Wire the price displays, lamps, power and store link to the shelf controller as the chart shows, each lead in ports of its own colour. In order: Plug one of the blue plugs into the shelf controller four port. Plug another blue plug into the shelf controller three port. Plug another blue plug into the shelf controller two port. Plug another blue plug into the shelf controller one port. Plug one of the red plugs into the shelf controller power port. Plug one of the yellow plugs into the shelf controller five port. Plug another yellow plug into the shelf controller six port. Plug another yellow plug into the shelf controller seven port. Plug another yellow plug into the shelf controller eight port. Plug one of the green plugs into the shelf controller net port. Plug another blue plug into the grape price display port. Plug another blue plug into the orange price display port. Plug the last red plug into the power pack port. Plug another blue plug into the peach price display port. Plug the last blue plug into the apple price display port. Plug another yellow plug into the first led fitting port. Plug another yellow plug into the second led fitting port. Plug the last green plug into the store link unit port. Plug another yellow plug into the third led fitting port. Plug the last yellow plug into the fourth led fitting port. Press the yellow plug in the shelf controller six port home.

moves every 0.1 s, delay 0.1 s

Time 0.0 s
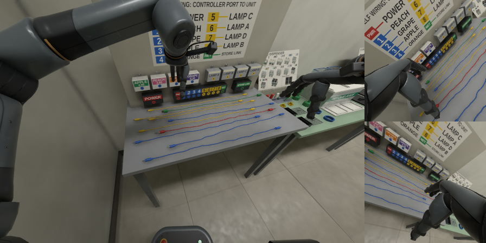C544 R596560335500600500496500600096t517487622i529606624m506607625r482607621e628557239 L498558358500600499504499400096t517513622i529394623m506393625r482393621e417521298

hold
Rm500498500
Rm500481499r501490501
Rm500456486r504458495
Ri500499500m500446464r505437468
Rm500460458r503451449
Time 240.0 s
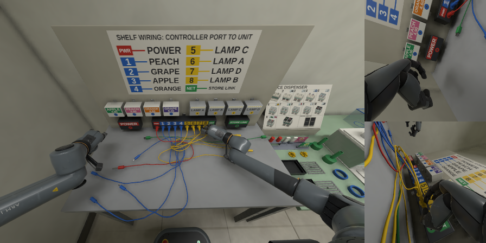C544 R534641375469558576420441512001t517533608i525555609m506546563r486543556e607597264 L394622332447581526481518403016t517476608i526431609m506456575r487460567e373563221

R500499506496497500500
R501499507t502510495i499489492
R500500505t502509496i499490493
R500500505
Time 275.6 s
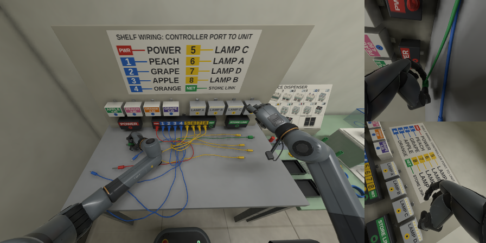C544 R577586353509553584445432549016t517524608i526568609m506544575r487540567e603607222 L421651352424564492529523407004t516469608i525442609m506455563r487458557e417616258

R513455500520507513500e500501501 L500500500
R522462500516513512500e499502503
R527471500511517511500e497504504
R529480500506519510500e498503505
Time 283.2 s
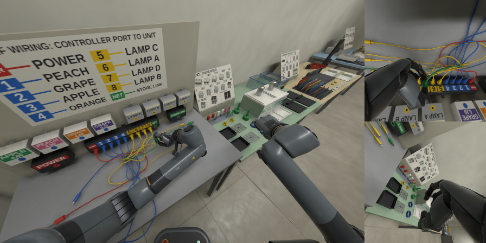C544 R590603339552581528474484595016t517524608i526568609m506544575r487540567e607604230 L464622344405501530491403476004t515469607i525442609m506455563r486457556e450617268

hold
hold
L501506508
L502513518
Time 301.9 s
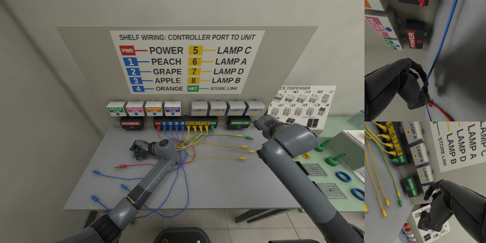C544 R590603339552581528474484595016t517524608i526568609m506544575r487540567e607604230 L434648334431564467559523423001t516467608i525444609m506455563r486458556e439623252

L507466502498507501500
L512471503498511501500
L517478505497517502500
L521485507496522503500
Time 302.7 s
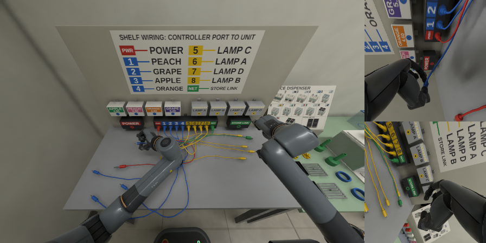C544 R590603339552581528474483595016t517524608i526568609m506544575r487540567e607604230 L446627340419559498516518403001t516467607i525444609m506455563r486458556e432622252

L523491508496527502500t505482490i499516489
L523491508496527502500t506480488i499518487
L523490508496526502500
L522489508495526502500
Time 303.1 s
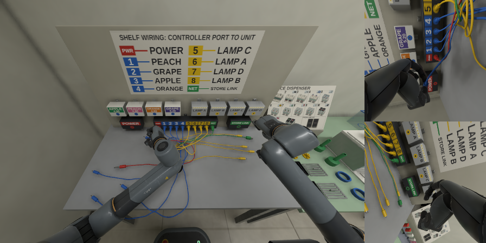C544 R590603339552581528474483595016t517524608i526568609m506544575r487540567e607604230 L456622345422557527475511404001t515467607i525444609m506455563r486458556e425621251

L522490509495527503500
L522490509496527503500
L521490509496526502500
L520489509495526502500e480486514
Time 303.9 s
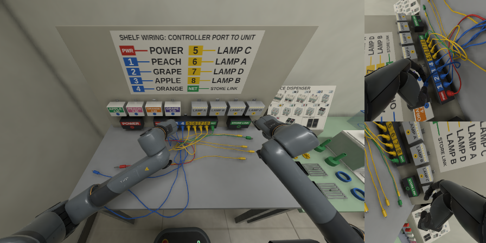C544 R590603339552581528474483595016t517524608i526568609m506544575r487540567e607604230 L477613355459559570412496452001t515467607i525444609m506455563r486458556e409611260

L513497517497518501500
L509502521497513500500
L505506524498508500500
L502509525499504500500
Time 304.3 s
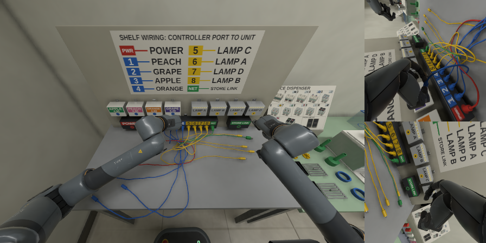C544 R590603339552581528474483595016t517524608i526568609m506544575r487540567e607604230 L484612362478561576403492479001t515467607i525444609m506455563r486458556e405603269

L500509520
L499506513
L500503506t506482489i499516488r500499500
Lt505486492i499513492r500499499
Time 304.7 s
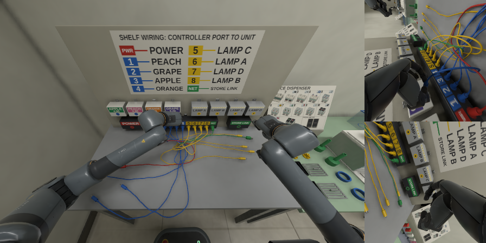C544 R590603339552581528474484595016t517524608i526568609m506544575r487540567e607604230 L485615370481562576402491482001t515467607i525444609m506455563r486458556e407601273

Lt504490495i499509495m500500499
Lt504491495i499508495
hold
Lm500500501
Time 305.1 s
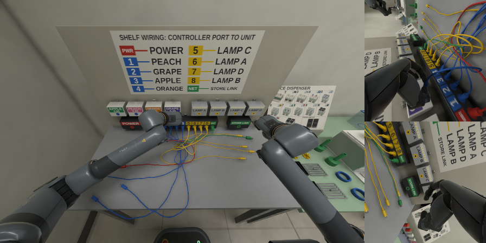C544 R590603339552581528474483595016t517524608i526568609m506544575r487540567e607604230 L485616371481562576402492482001t516467607i525444609m506455562r486457556e407601274

hold
hold
L500497504499501500500
L500495507
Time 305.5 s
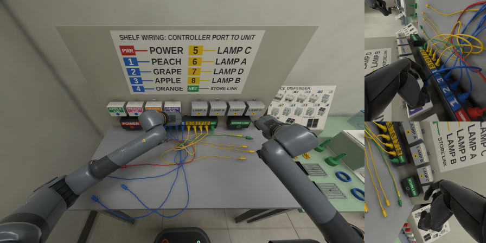C544 R590603339552581528474483595016t517524608i526568609m506544575r487540567e607604230 L485616372481562576402492483001t516467607i525444609m506455563r486457556e407601274

L500496507499501500500
L500499506
L500499505
L500499505
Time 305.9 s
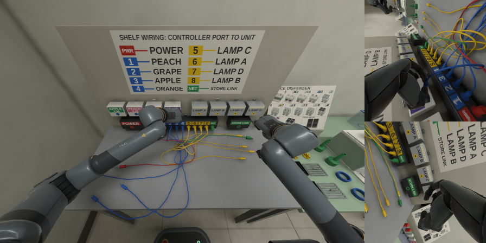C544 R590603339552581528474483595016t517524608i526568609m506544575r487540567e607604230 L485614375482563576402491484001t516467607i525444609m506455563r486457556e407599276

L500500505
L500500504
L500500504t503488495i499510495r500500501
Lt503486493i499512493
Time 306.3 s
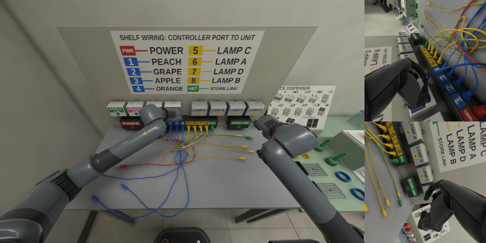C544 R590603339552581528474483595016t517524608i526568609m506544575r487540567e607604231 L485614376482563576402491484001t517467607i525444609m506455563r486457556e408598278

Lt503484492i499513492
Lt504482491i499515490
Lt504480490i499517489
Lt504480489i498518488
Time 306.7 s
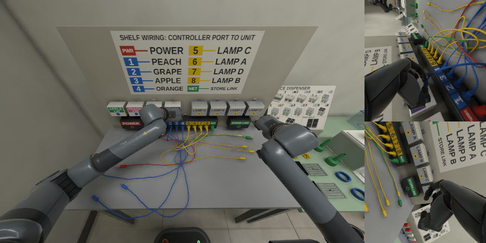C544 R590603339552581528474483595016t517524608i526568609m506544575r487540567e607604231 L485614376482563576402491484001t517467607i525444609m506455563r486457556e408598278

hold
hold
L500501504
L500501505
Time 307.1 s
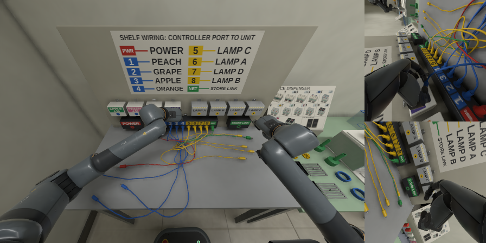C544 R590603339552581528474483595016t517524608i526568609m506544575r487540567e607604231 L485614376482563576402491484001t517467607i525444609m506455563r486457556e408598278

hold
hold
hold
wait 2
L500500501
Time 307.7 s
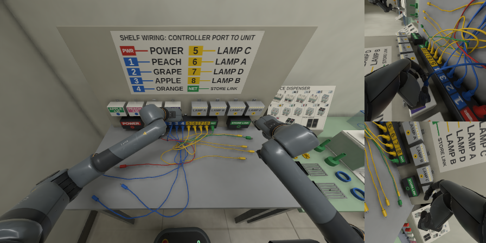C544 R590602339552581528474483595016t517524608i526568609m506544575r487540567e607604231 L485614376482563576402492484001t517467607i525444609m506455563r486457556e408598278

L500500497
L500501494
L499500491t505483491i499514490
L499499493t505488494i499511493m500500499r500500499
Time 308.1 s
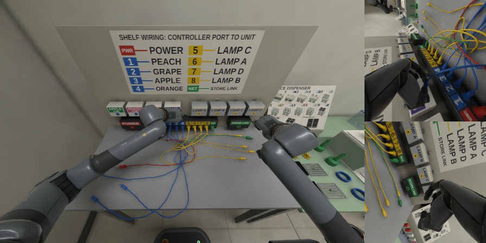C544 R590603339552581528474484595016t517524608i526568609m506544575r487540567e607604230 L485614374482563576402491484001t515467607i525445609m506455563r486457556e407599276

Lt504491496i499508495
L500501500
L500501500t504491496
hold
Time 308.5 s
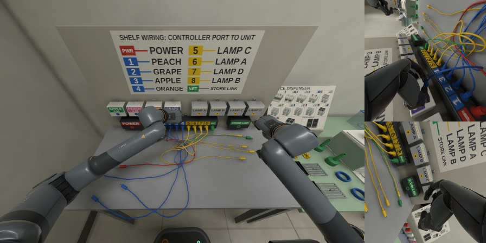C544 R590603339552581528474483595016t517524608i526568609m506544575r487540567e607604230 L485614373482563576402491484001t515467607i525445609m506455562r486457556e407599276

hold
hold
hold
L500500502498499500500
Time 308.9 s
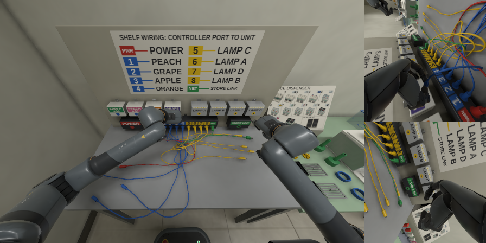C544 R590603339552581528474483595016t517524608i526568609m506544575r487540567e607604230 L485614373482563576402491484001t516467607i525445609m506455562r486457556e407599275

L500500503497498500500
L500500503
L500500504500499500500
L499500505
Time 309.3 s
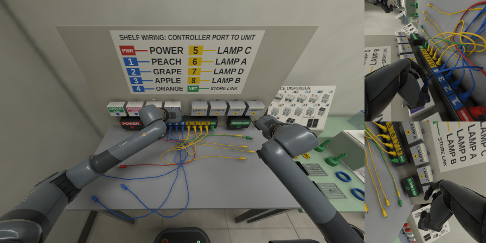C544 R590603339552581528474484595016t517524608i526568609m506544575r487540567e607604230 L484614374481565574402491482001t516467607i525445609m506455562r486457556e408598277

L500500505
L501499505
L502499504
Lt502488495i499510494m500500501r500500501
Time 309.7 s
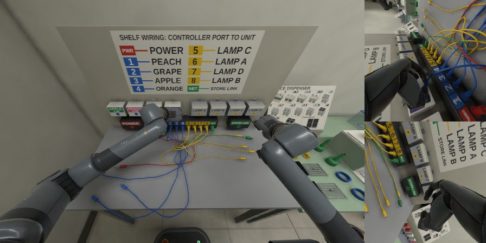C544 R590603339552581528474483595016t517524608i526568609m506544575r487540567e607604230 L485615376480565573402491482001t517467607i525445609m506455562r486457556e409598278

Lt502486493i499512492
L500500503t503484492i499513491
Lt504482491i499515490
Lt504480489i499517488
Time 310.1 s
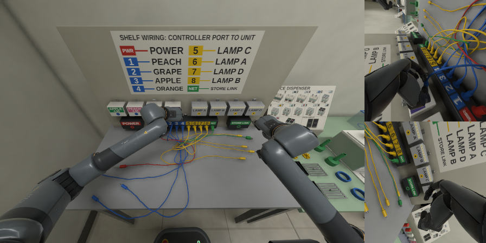C544 R590603339552581528474483595016t517524608i526568609m506544575r487540567e607604231 L485614376480565574402491482001t517467607i525445609m506455563r486457556e409598279

hold
Li499518487
hold
hold
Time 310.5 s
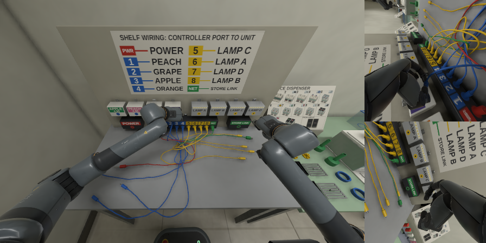C544 R590603339552581528474483595016t517524608i526568609m506544575r487540567e607604231 L485614376480565574402491482001t516467607i525445609m506455563r486457556e409598279

L500500505
L500501507
L499500510
L498501513
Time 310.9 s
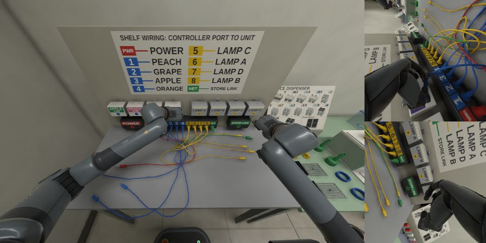C544 R590602339552581528474483595016t517524608i526568609m506544575r487540567e607604231 L485614377480565573402491482001t517468607i525445609m506455563r486457556e409598280

L498501515
L498502515
L498502513
hold
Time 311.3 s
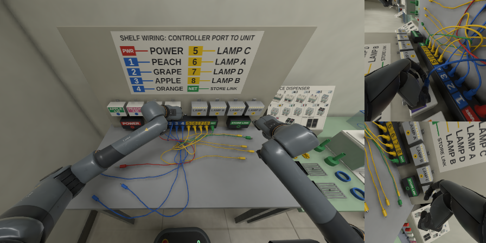C544 R590602339552581528474483595016t517524608i526568609m506544575r487540567e607604231 L485614379481565574402491482002t517468607i525445608m506455563r486457556e410597281

hold
hold
hold
Lt504479488i499516489
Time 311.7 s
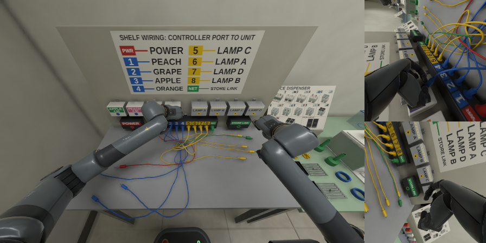C544 R590603339552581528474483595016t517524608i526568609m506544575r487540567e607604231 L484615380480565574402491482001t517468608i525446608m506455563r486457556e410597281

hold
hold
R492498506503497498500
R481495512507494496500
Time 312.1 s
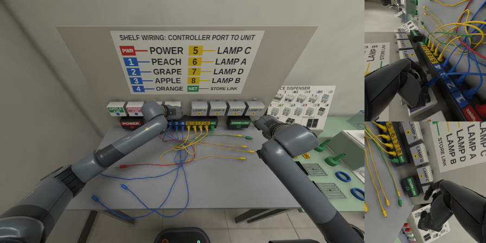C544 R590603339552581528474483595016t517524608i526568609m506544575r487540567e607604231 L485615380481565574402491482001t516468608i525446608m506455563r486457556e410597281

R468492520513490493500
R458490527517487490500
R454488530519485489500
R453488531520484489500
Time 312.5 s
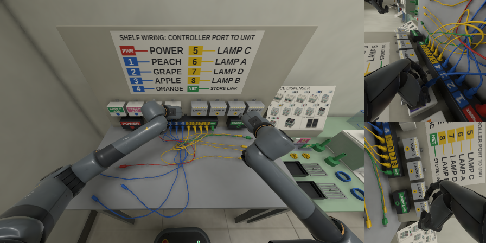C544 R574598349554565553456468584016t517524608i526568609m506544575r487540567e606606235 L484615380481565574402491482001t516468608i525446608m506455563r486457556e410597281

R454489530519484490500
R455490530517486491500
R458492530514488492500 Lt505478487
R462494529511490494500
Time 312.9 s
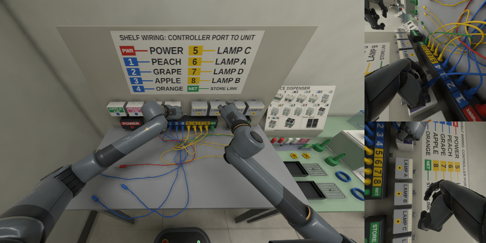C544 R556592361549542576436457564016t517524608i526568609m506544575r487540567e600610244 L484615380480565574402491482001t516468608i525446608m506455563r486457556e410597281

R466496528508493496500
R468498527505496498500
R470500525e481503530
R473500523
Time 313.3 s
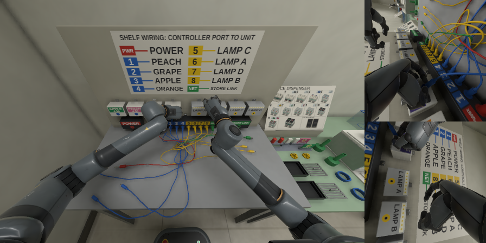C544 R540590373543529586427455552016t517524608i526568609m506544575r487540567e591614257 L484615380480565574402491482001t516468608i525446608m506455563r486457556e410597281

R480500519500499500500
R488501513
R494501506
hold
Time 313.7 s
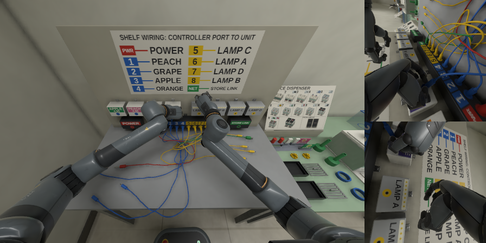C544 R530590381542528586427455551016t517524608i526568609m506544575r487540567e585614266 L485615380481565574402491482001t516468608i525446608m506455563r486457556e410597281

hold
hold
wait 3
Lt504478486i499515490
hold
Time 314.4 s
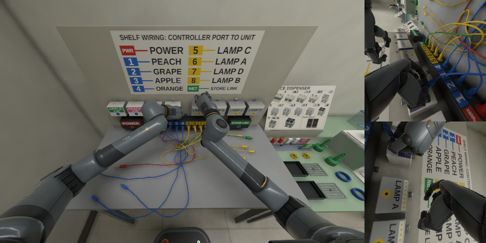C544 R530589381542528586427455551016t517524608i526568609m506544575r487540567e584614266 L485615380481565574402491482001t516468608i525446608m506455563r486457556e410597281

R500501502
hold
hold
R500501501 Lt505486493i499514491
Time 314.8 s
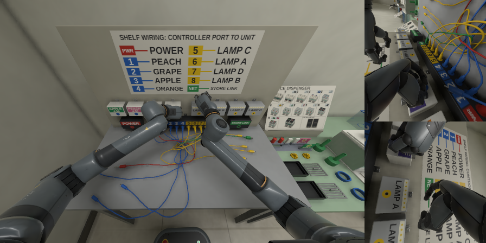C544 R530590381542528586427455551016t517524608i526568609m506544575r487540567e584614266 L485614380481564574402491482000t515459603i524451605m506455563r486457556e410597281

hold
Lt505485493i499515491
Lt506484492i499514490
Lt505488495i499510493
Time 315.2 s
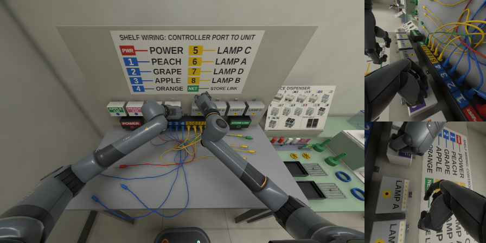C544 R530590381542528586427455551016t517524608i526568609m506544575r487540567e584614266 L485614380481564574402491482000t514456604i524454606m506455563r486457556e410597281

Lt505495500i500503499m500500501r500500501
Lt504500501i500499501m500499498r500499499
Lt503501501i500498501r500499498
Lm500500499r500500499
Lt502501500i500498500m500501502r500501502
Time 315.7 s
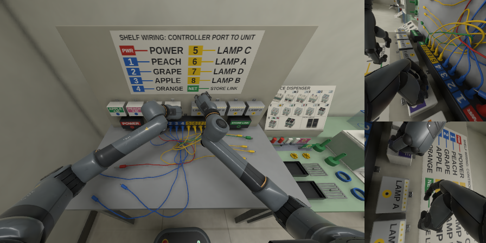C544 R530590381542528586427455551016t517524608i526568609m506544575r487540567e584614266 L485614380481564574402491482000t515459607i524451608m506454562r486456555e410597281

Li500499500m500502504r500502504
Lm500501505r500501505
L499500501t501501500i500499500r500500502
L500500497t501507501i501492501m500500505r500500502
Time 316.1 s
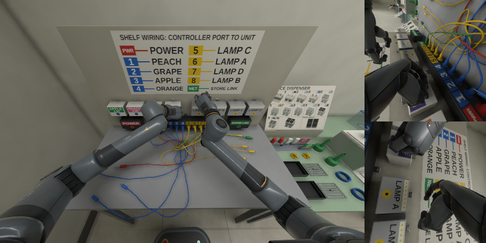C544 R530590381542528586427455551016t517524608i526568609m506544575r487540567e584614267 L484614380481564574402491482000t515460607i524449608m506456566r487459558e410597281

L500500489t501515502i502483501m500500506r500501505
L500500479t500516502i501483501m500500506r500501506
L496502475499499499500t500511501i501489500m500500505r500500506
L490505475499498497500t500505499r500500504
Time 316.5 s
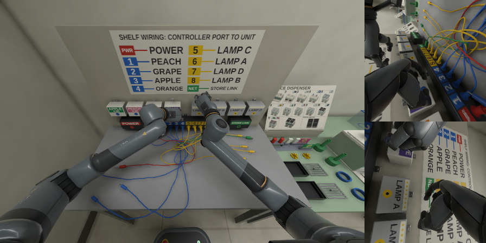C544 R530590381542528586427455551016t517524608i526568609m506544575r487540567e584614266 L484614375481565574402491482011t516473608i526434609m506456572r487459563e408598277

L483508478499498496500t501501499m500500501
L476512483498497494500
L470515485498495493500i500501500
L467517486498495492500t501499500
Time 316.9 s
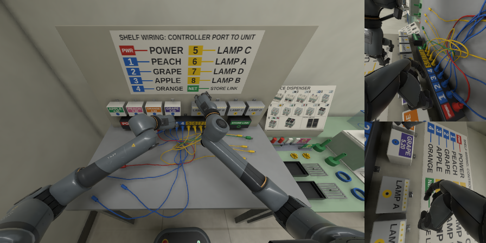C544 R530590381542528586427455551016t517524608i526568609m506544575r487540567e584614266 L476619365483568571403499477017t517477608i526430609m506456575r487459567e401601266

L466517487498495492500
L466517487498495492500
L466517487498495492500
L467516487498495492500e489498466
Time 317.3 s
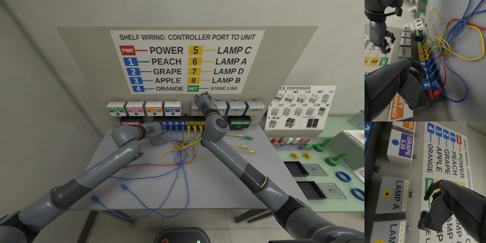C544 R530590381542528586427455551016t517524608i526568609m506544575r487540567e584614266 L460626358486572568405510470016t517476608i526431609m506456575r487459567e393601250

L471514489498495493500e492498471
L479510492499496495500e494496481
L488506496
L495503499
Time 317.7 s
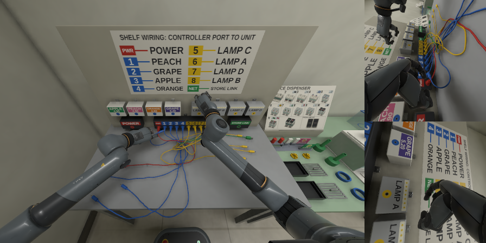C544 R530590381542528586427455551016t517524608i526568609m506544575r487540567e584614266 L449632354489574566409518464016t518476608i526431609m506456575r487459567e389600238

L499501500
hold
hold
hold
R499500492 L493498497499496499500
